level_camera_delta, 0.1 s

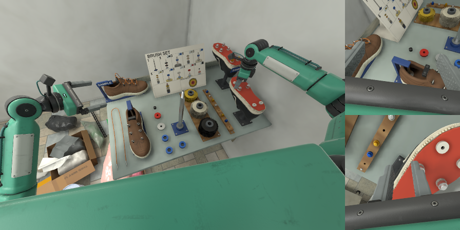R 367 538 563, 0 100 1, 44 -1 90, 27. L -316 411 375, 60 44 67, 61 29 -74, 110. Base. Camera 764, 0 83 55, 100 0 0

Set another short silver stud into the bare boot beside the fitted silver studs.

R463506490500466500500 L500500500500500500500 B500500500
